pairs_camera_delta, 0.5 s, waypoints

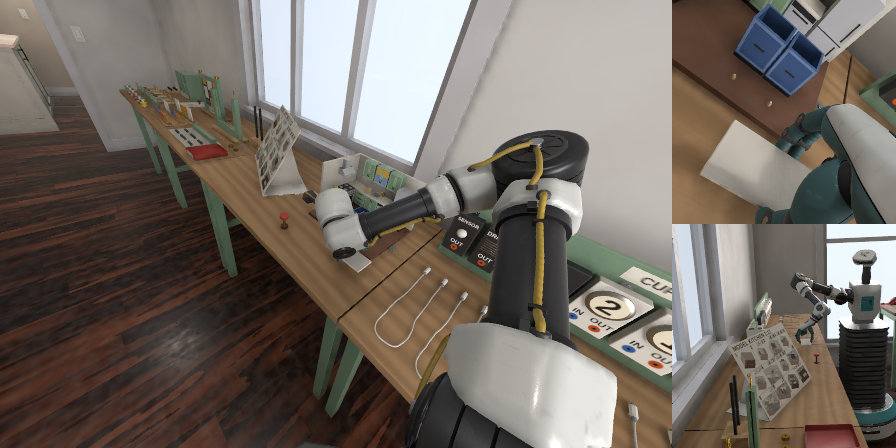R 35 81 643, -13 79 60, 70 -36 61, 53, tips 15 12 124, 23 81 125, 6 81 125, -10 42 56, -22 41 51. Base. Head -45 30. Camera 503, 13 -79 -60

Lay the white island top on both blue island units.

position x=+46 y=-88 z=+41 rotation rx=+0.2 ry=+0.4 rz=+0.4 grip=-15 thumb thumb_x=+1 thumb_y=+13 thumb_z=-1 index index_x=-1 index_y=-6 index_z=-1 middle middle_x=+0 middle_y=-7 middle_z=-1 ring ring_x=+0 ring_y=+0 ring_z=+0 little little_x=+0 little_y=+1 little_z=-1 | base forward=+0 left=+0 turn_left=+0.0
